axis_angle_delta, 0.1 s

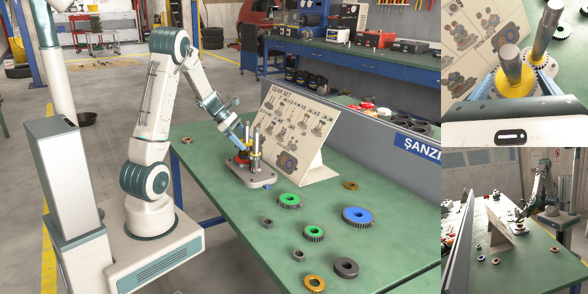R 518 66 118, 36 -61 -71, -86 -51 0, 86. Base. Camera -276 -767 644, 56 70 -43, 77 -63 -2

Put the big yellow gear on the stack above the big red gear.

position: -0.1 0.1 -1.2; rotation: -0.25 -0.84 0.49 0.1; gripper: 7.5
